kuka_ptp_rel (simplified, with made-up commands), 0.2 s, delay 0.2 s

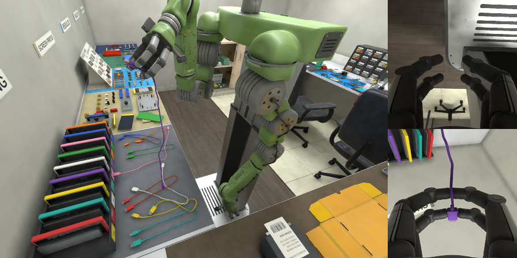R joints -47 10 88 75 61 -156 8, 418 135 1323, 64 56 -54, -36 83 43, 0, tips 19 -7 129, 18 3 129, -18 13 129, -18 -14 129. L joints 0 -44 23 57 164 60 -106, 18 198 462, -27 0 -96, 0 -100 0, 30, tips 18 23 147, 18 -23 147, -18 -23 147, -18 23 147. Torso joints 679. Base. Camera 443 578 1495, -29 -72 -63, -94 35 4

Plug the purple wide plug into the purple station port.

R: PTP_REL {A1 2.23, A2 4.50, A3 -0.99, A4 -2.25, A5 5.24, A6 -0.21, A7 0.11}
L: PTP_REL {A1 -0.19, A2 0.10, A3 -0.72, A4 0.96, A5 -0.06, A6 0.39, A7 0.02}
L: GRIP(30.3)
SET_torso({t1 -1.0})
